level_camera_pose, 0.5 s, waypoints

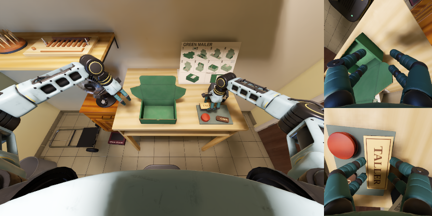R 321 607 401, 0 100 0, -10 0 100, 42, tips 19 -30 131, 19 29 131, -19 28 131, -19 -31 131. L -212 477 359, 24 97 2, -68 16 71, 44, tips 19 30 131, 19 -30 131, -19 -30 131, -19 31 131. Base. Head 0 58. Camera 1524, 0 85 53, 100 0 0
R580652350500600500490500600042t500500500i500500500m500500500r500500500 L447619340524597502432516571044t500500500i500500500m500500500r500500500 B500500500 E500500

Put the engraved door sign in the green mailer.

R547638340500600500415501553028t500512497i500481495m500480494r500520495 L447619340524597502432516571045
